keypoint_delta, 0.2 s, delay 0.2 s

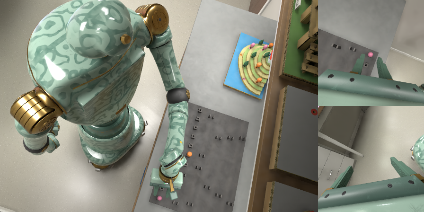R -492 1415 411, -42 53 74, 87 47 16, 110. L 124 1014 20, -7 88 -48, -99 -1 14, 36. Base. Camera 1945, 11 93 35, 99 -11 0

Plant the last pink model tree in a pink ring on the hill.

R500500500 L499528490511500497491499500 B500500500
